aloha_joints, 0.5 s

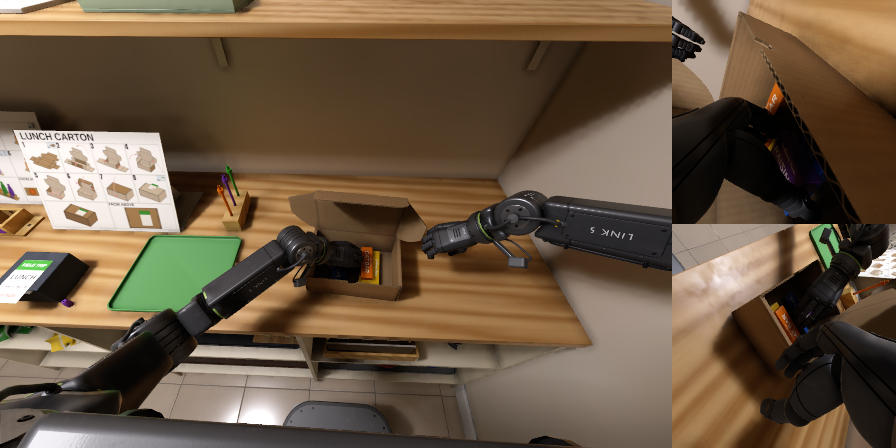R joints 102 63 -125 111 -76 37 117, 468 -231 132, 27 -14 -95, -3 99 -15, 32, tips 12 17 104, 18 62 106, 4 62 106, -10 62 102, -23 64 92. L joints 28 24 -49 97 -133 55 125, 494 6 30, 44 -1 -90, 3 100 0, 79, tips 13 7 104, 18 -85 105, 3 -84 106, -10 -85 102, -23 -84 88. Torso joints 846. Base. Head 3 50. Camera 131 3 632, 64 3 -77, 5 -100 0
[0.487, 0.411, -0.863, 1.698, -2.319, 0.959, 2.187, 0.98, 0.013, 0.007, 0.104, 0.018, -0.085, 0.105, 0.003, -0.084, 0.106, -0.010, -0.085, 0.102, -0.023, -0.084, 0.088, 1.773, 1.102, -2.174, 1.930, -1.323, 0.647, 2.046, 0.40, 0.012, 0.017, 0.104, 0.018, 0.062, 0.106, 0.004, 0.062, 0.106, -0.010, 0.062, 0.102, -0.023, 0.064, 0.092, 0.846, 0.000, 0.000, 0.000, 0.053, 0.872]

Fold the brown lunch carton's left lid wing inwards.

[0.515, 0.428, -0.836, 1.805, -2.323, 1.057, 2.261, 0.98, 0.013, 0.007, 0.104, 0.018, -0.084, 0.105, 0.003, -0.085, 0.105, -0.011, -0.085, 0.102, -0.024, -0.085, 0.087, 1.773, 1.102, -2.174, 1.931, -1.323, 0.647, 2.047, 0.40, 0.013, 0.017, 0.105, 0.018, 0.062, 0.106, 0.004, 0.062, 0.106, -0.010, 0.062, 0.102, -0.023, 0.063, 0.092, 0.846, 0.000, 0.000, 0.000, 0.053, 0.872]
